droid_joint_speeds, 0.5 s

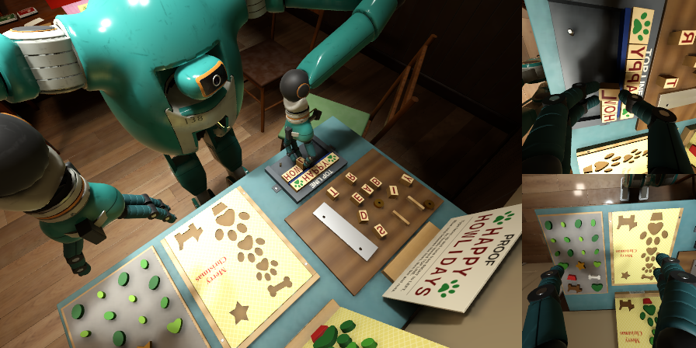R joints 114 91 -90 121 111 -86 -38, 372 -289 265, 0 0 -100, 0 100 0, 126, tips 0 -75 146, 12 74 147, -12 74 147. L joints 89 63 -97 137 -123 70 99, 347 165 56, 25 -1 -97, 97 -2 25, 26, tips 0 22 146, 12 -21 147, -12 -21 147. Torso joints 476. Base. Camera 617 -188 664, -43 32 -85, 63 78 -3

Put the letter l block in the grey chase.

[0.00, 0.00, 0.00, 0.00, 0.00, 0.00, 0.00, 0.00, 0.000, 0.000, 0.000, 0.000, 0.000, 0.000, 0.000, 0.000, 0.000, -0.06, -0.06, -0.01, -0.05, -0.07, -0.01, 0.02, 0.91, 0.000, 0.000, 0.000, 0.000, 0.000, 0.000, 0.000, 0.000, 0.000, 0.000, 0.000, 0.000, 0.000]
